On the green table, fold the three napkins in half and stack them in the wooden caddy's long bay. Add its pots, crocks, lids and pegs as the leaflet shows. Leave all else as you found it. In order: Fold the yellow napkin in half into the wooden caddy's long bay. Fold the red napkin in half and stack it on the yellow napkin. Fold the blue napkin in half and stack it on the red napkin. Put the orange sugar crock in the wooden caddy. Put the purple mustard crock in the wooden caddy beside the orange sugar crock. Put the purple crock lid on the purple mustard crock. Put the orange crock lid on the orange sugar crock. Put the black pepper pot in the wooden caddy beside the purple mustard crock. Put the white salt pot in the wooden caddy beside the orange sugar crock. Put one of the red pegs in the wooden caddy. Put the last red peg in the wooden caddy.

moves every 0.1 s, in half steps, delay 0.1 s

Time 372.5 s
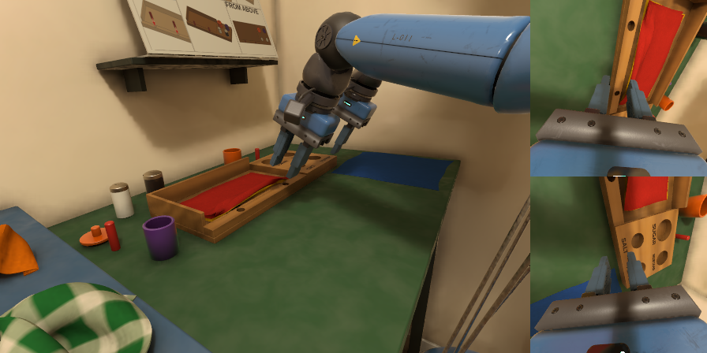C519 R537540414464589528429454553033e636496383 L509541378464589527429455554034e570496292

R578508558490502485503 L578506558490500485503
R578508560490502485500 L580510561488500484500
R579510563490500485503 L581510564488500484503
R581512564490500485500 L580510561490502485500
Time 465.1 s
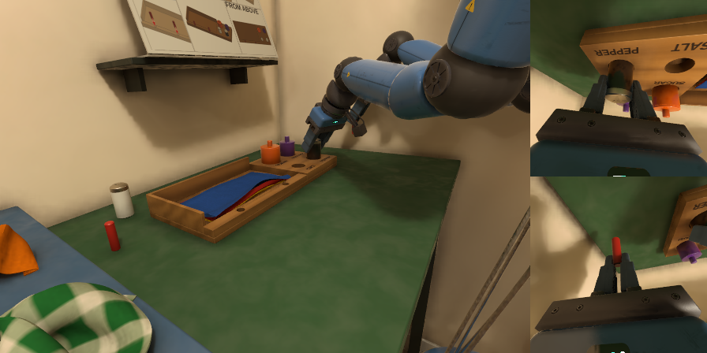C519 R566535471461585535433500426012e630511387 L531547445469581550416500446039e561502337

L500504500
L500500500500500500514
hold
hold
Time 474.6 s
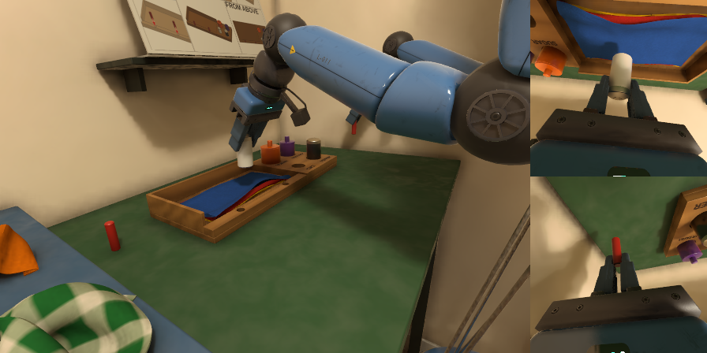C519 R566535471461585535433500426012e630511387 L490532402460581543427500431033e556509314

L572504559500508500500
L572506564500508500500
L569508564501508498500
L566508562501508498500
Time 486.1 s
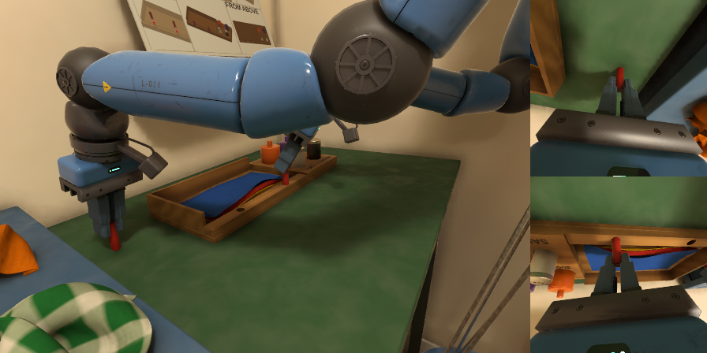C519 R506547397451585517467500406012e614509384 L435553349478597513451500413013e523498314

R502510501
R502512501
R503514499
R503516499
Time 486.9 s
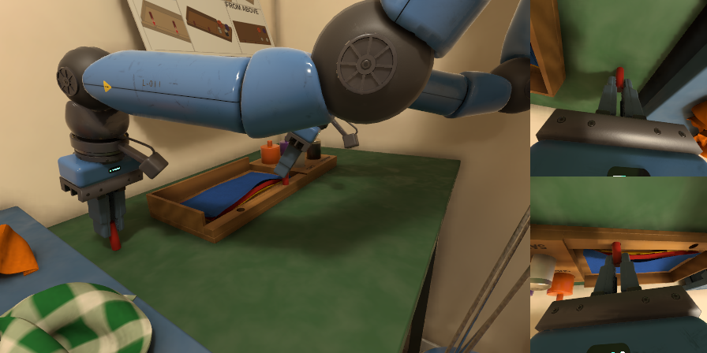C519 R506549397450585517467500406012e614509384 L435553349478597513451500413013e523498314

hold
R500512500
R500514500
R500516500
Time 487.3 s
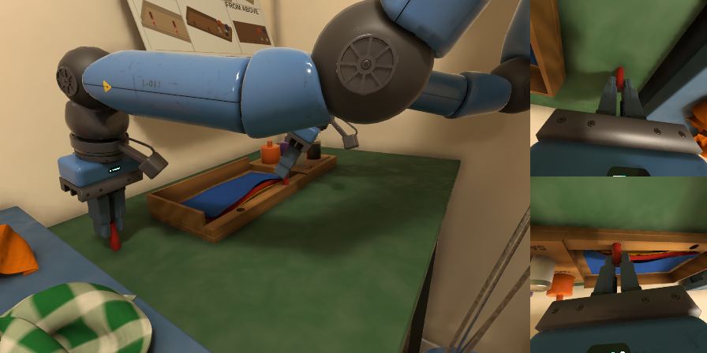C519 R506549397450585517467500406012e614509384 L435553349478597513451500413013e523498314

R500518500
R500522500
R500526500
R500530500
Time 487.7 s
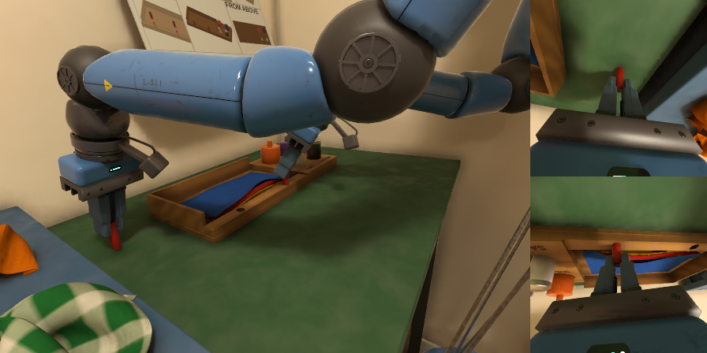C519 R506549397450585518467500406012e614509384 L435553349477597513451500413013e523498314

R502534501
R502536501
hold
R502534501
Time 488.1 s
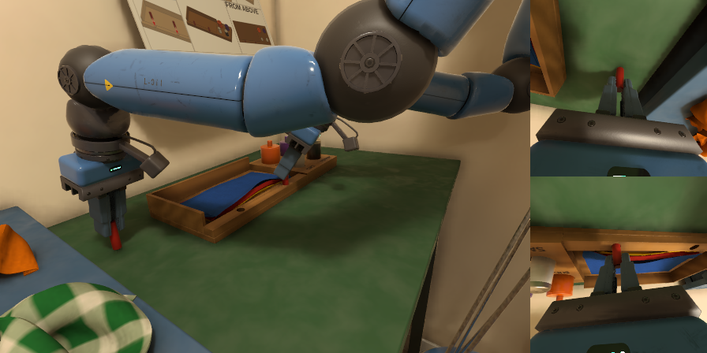C519 R506550397449584518467500406013e615509384 L435553349477597513451500413013e523498314

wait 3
R502528501
R502524501
R502520501
R502516501
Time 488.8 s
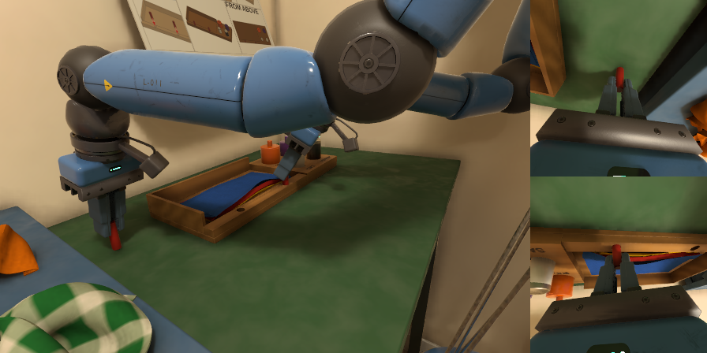C519 R506550397449584518467500406012e615509384 L435553349477597513451500413013e523498314

R503510499
R503506499
R503500499
R503496499
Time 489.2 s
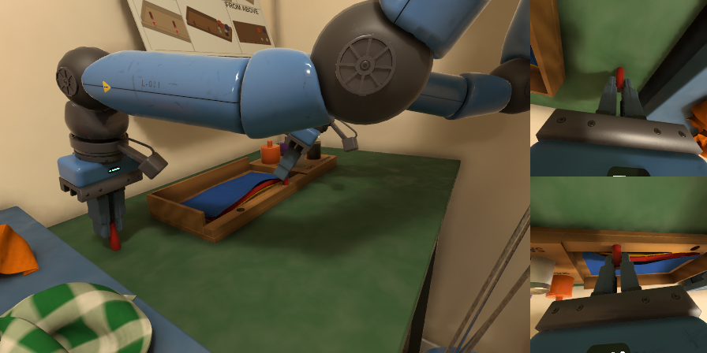C519 R506550397450585517467500406012e615509384 L435553349478597513451500413013e523498314

R503494499
R503492499
R503490499
hold
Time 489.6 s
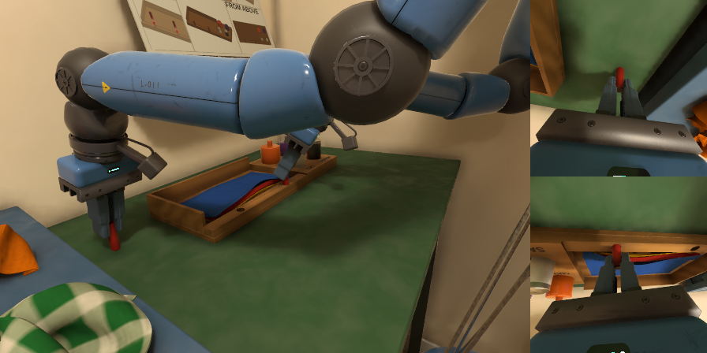C519 R506550397451585517467500406012e614509384 L434553349478597512451500413013e523498314

hold
R503494499
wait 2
R503492499
hold
R503490499
hold
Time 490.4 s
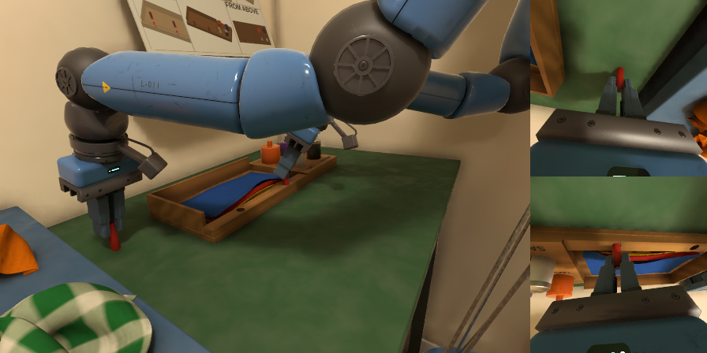C519 R506550397451585517467500406012e615509384 L434553349478597512451500413013e523498314

R501490498
hold
hold
hold
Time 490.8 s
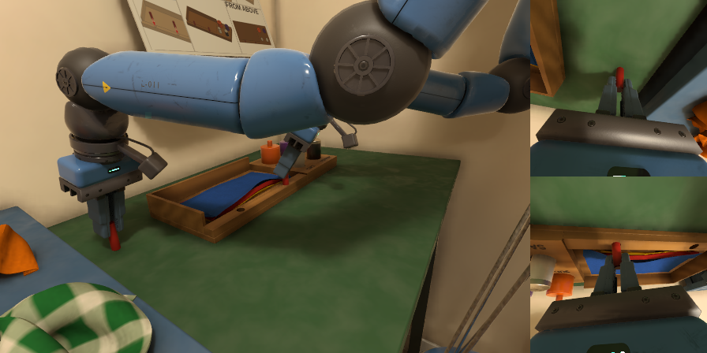C519 R506549397451586517467500406012e614509384 L434553349478597512451500413013e523498314

R503492499
R503490499
R503488499
R503486499
R503486499
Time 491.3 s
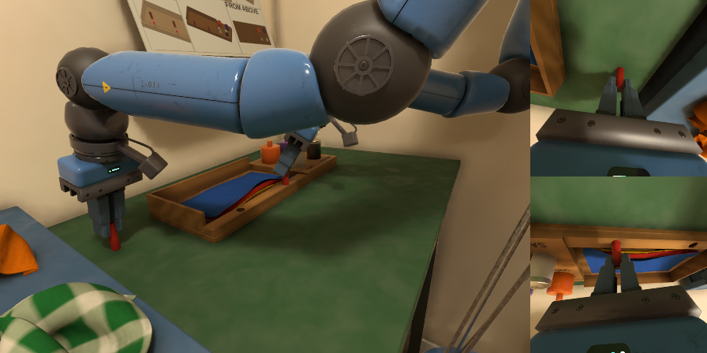C519 R506547397451585517467500406012e614509384 L434553349478597512451500413013e523498314

R503490499
R500494500
R500496500
hold
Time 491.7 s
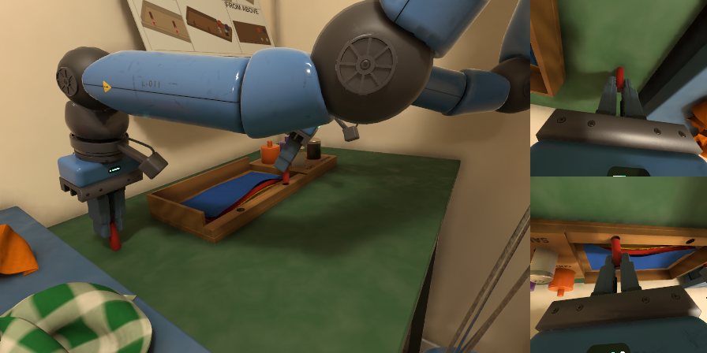C519 R506545397451585517467500406012e614509384 L435553349478597513451500413013e523498314

hold
hold
R500502500
R500504500
R500504500
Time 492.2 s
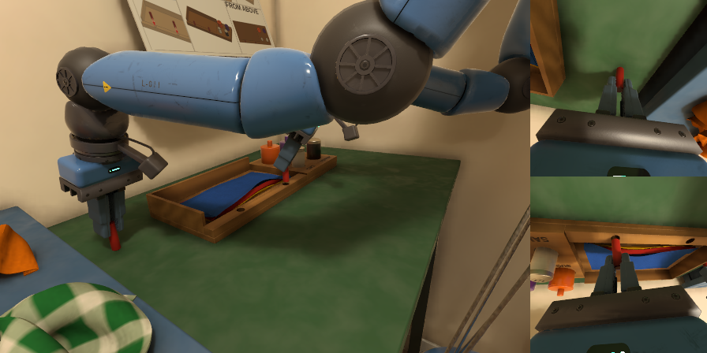C519 R506546397451586517467500406012e614509384 L435553349478597513451500413013e523498314

R500506500
R500508500
R500508500
R500508500
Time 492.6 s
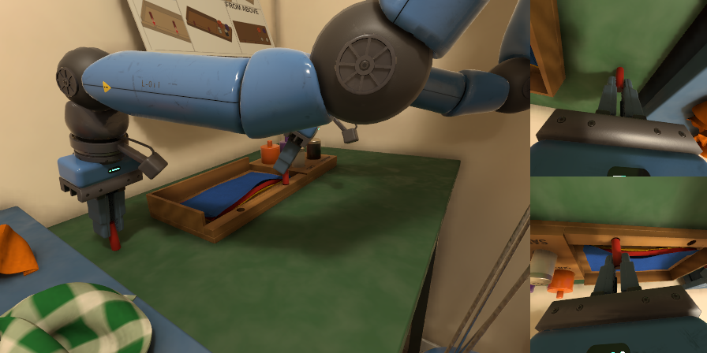C519 R506547397451586517467500406012e614509384 L435553349478597513451500413013e523498314

R503508499
R503510499
R503514499
R503514499
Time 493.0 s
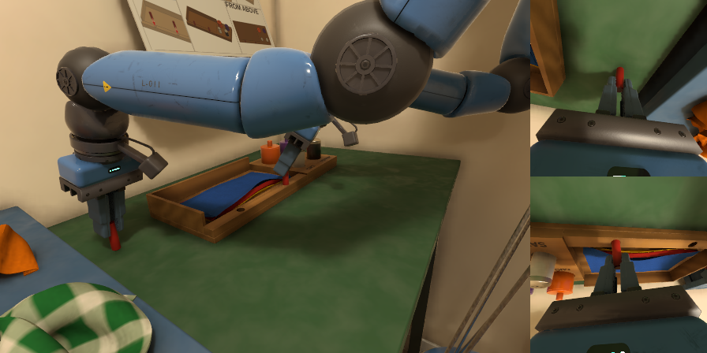C519 R506548397450585517467500406012e614509384 L435553349478597513451500413013e523498314

R503516499
R503518499
R503520499
R502520501
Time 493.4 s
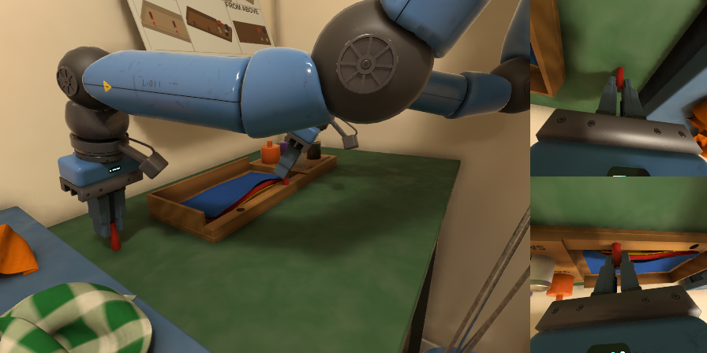C519 R506549397450585517467500406012e615509384 L435553349478597513451500413013e523498314

R502520501
R500522500
R500524500
R500526500
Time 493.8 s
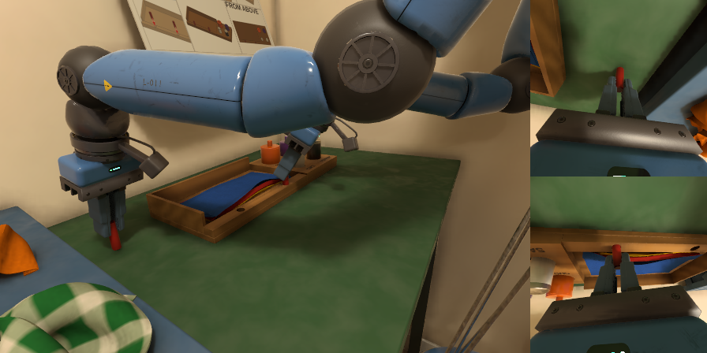C519 R506550397450585518467500406012e614509384 L435553349477597513451500413013e523498314

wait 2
R502524501
R502520501
R500516500
R500512500
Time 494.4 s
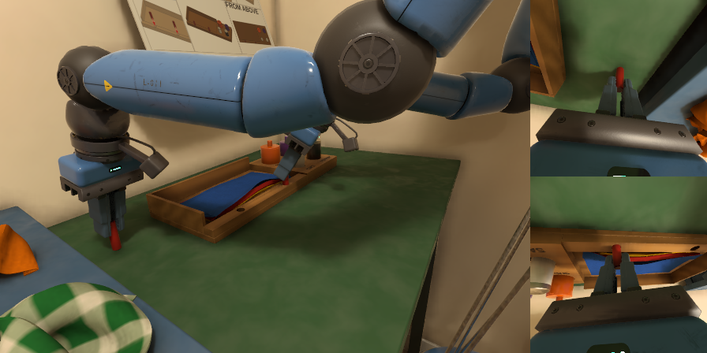C519 R506550397450585518467500406012e615509384 L435553349478597513451500413013e523498314

R500506500
R501502498
R501498498
R501496498
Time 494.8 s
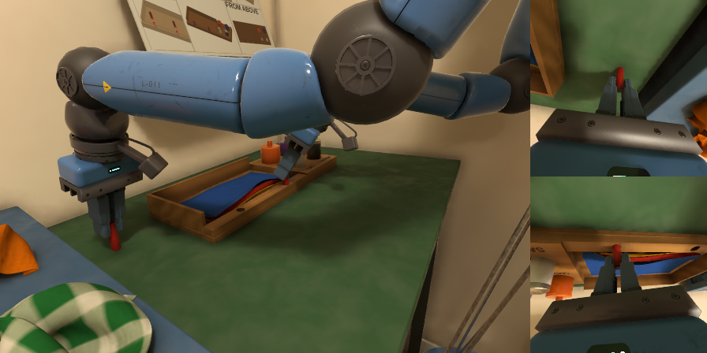C519 R506550397451585517467500406012e614509384 L435553349478597512451500413013e523498314

hold
hold
R503498499
R503500499500500500517
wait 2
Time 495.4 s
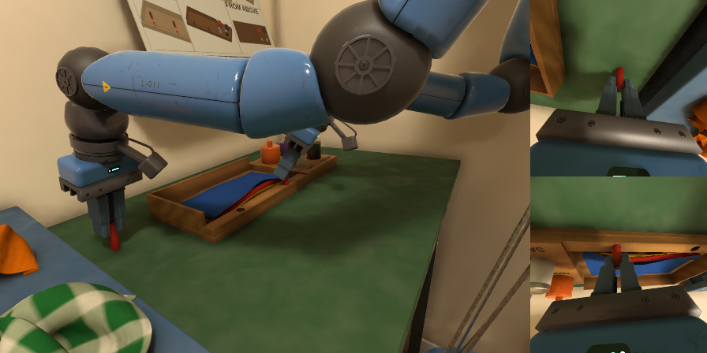C519 R506550397451585517467500406012e614509384 L434553349478597512451500413013e523498314

hold
hold
R500500500
hold
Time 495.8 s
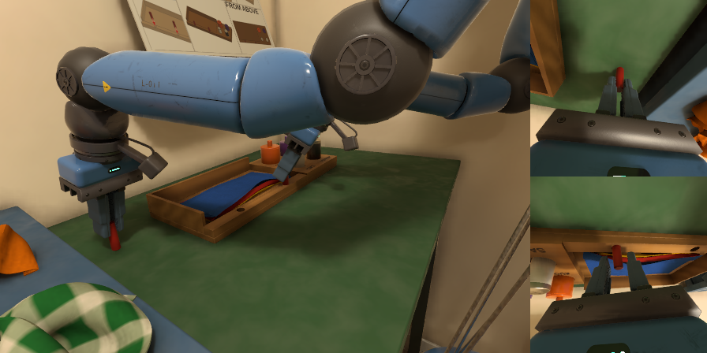C519 R506550397451585517467500406029e615509384 L435553349478597513451500413013e523498314

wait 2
R501498498 L500496500
R503494499 L500494500
R507490499 L500490500
R511484497 L502486501
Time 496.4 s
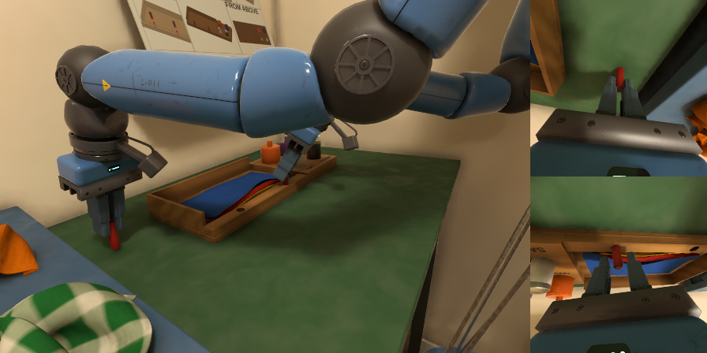C519 R506550397451585517467500406029e615509384 L434552349478597513451500413013e523498314

R512478495 L505478498
R515474494500500500503 L511472497
R516470493 L528468491500502500500
R517468494500500500507 L545466486
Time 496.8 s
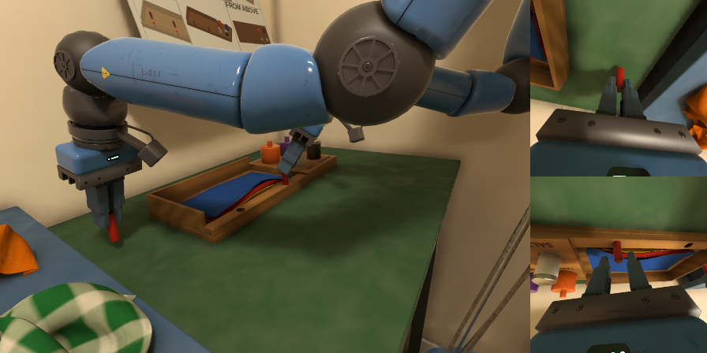C519 R509545396451585517467500406029e617509384 L436548349478597513451500413013e524498314

R521468496 L555472485500502500500
R526470499500502500509 L560480488500504500500
R536472509500506500500 L571488492
R547474522500512500508 L581494495499504497500
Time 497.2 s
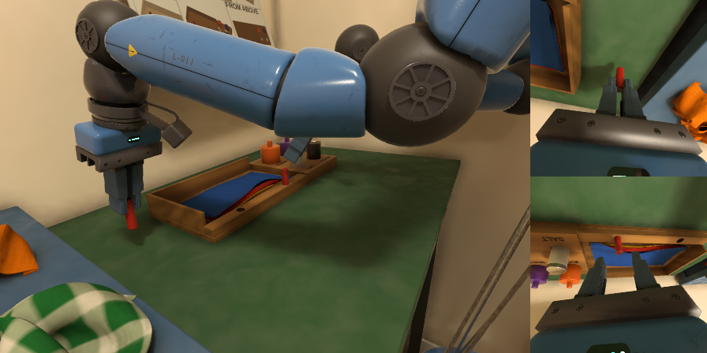C519 R514538395451585517467500406045e619510384 L447542346477596513449500414013e533504311

R557478537499516497500 L584496502499508497500
R561480546499518497508 L582496510500508500500
R561482551500518500500 L569498521500506500500
R557486553500514500507 L554500531500506500500
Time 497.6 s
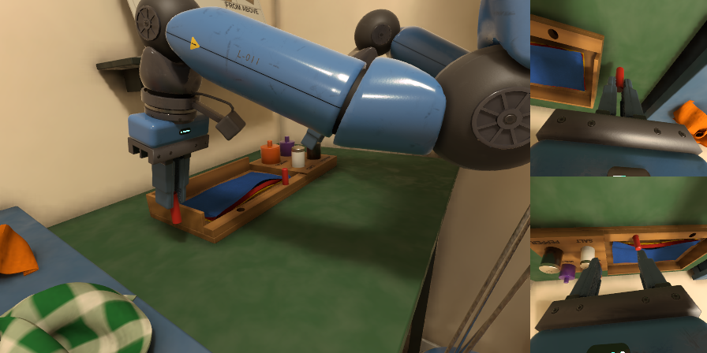C519 R527533403454586523455500411061e630511384 L467540347478597514445500416013e550509306

R553490557501512498500 L545502542501506498500
R552492559501510498507 L540504550501506498500
R551492561500508500500 L535504552500504500500
R550492563500508500508 L536504550500504500500
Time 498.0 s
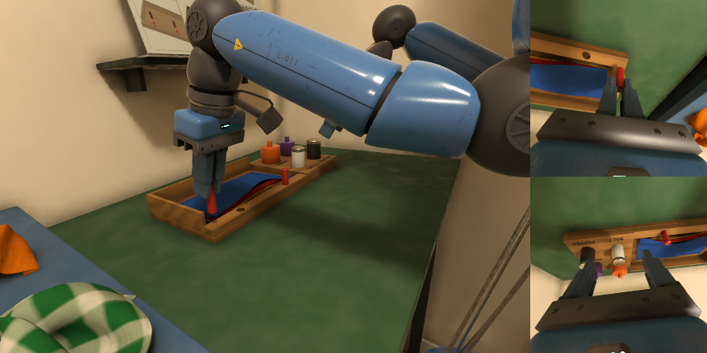C519 R538530415456586526448500415075e636511383 L476541355479597515442500419013e553509307

R545494558502508501500 L533506544
R540496548502508501505 L528506536500504500500
R529498537501506498500 L518508524
R521498528501506498504 L511510513
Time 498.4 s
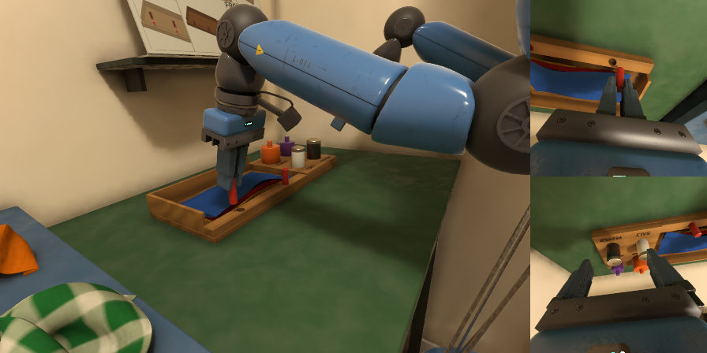C519 R548529427457586529443499418088e640510380 L483542365479597515440500420013e554510308

R514498520 L505512507
R509500512500504500500 L504512505
R505500507500504500500 L503508502
L502504501
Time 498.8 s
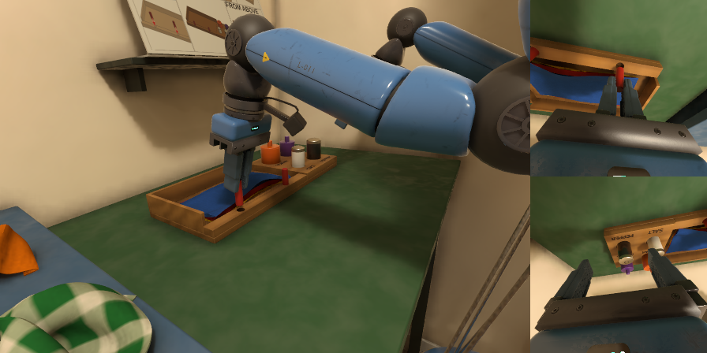C519 R552529432459586530440500420092e641510379 L485545367479597515439500421013e555510308

hold
hold
hold
L498500499
hold
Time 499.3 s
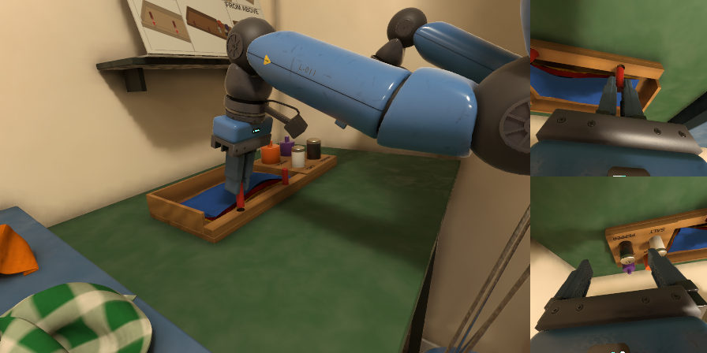C519 R552529432459586531440500420092e641510379 L485545367479597515439500421013e555510308

L500502500
L500504500
L499504497
L499506497
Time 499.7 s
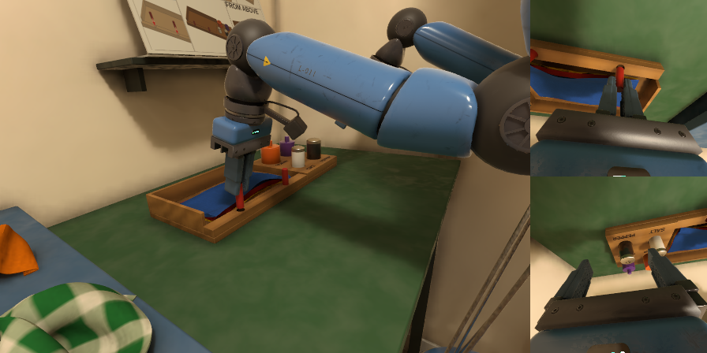C519 R552529432459586531440500420092e641510379 L485546367479597515439500421013e556510308

L500506500
L500506500
L500508500
L500508500
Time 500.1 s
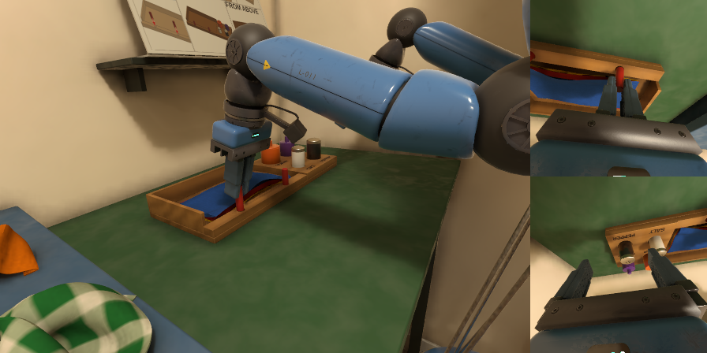C519 R552529432459586531440500420092e641510379 L485547367479597515439500421013e556510308

L500510500
L500512500
L500514500
L500516500
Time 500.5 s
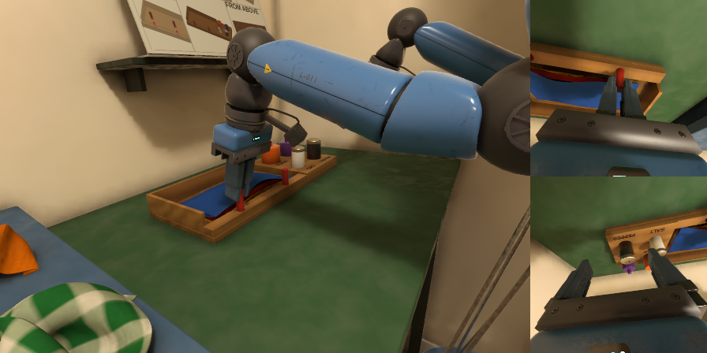C519 R552529432459586531440500420092e641510379 L485549367479597516439500421013e556510307

L500516500
L498518499
L498518499
L500518500
